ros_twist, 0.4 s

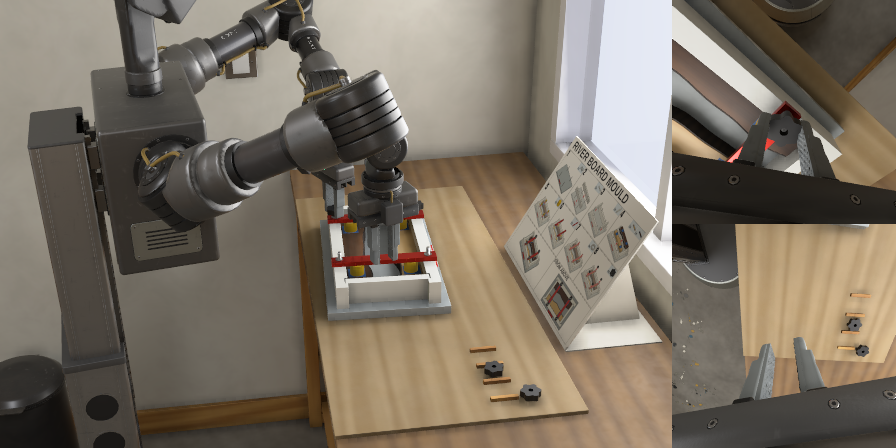R 402 -284 1136, 0 0 -100, 99 14 0, 23. L 440 207 991, 0 0 -100, -31 95 0, 30. Base. Camera -15 -1609 1904, 22 86 -45, 96 -26 -4

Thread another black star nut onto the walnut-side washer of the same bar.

right_twist: {linear: {x: 0.000, y: 0.000, z: 0.000}, angular: {x: 0.00, y: 0.00, z: 0.00}}
right_gripper: {position: 0.023}
left_twist: {linear: {x: 0.000, y: 0.000, z: 0.000}, angular: {x: 0.00, y: 0.00, z: 0.01}}
left_gripper: {position: 0.042}
cmd_vel: {linear: {x: 0.000, y: 0.000}, angular: {z: 0.000}}
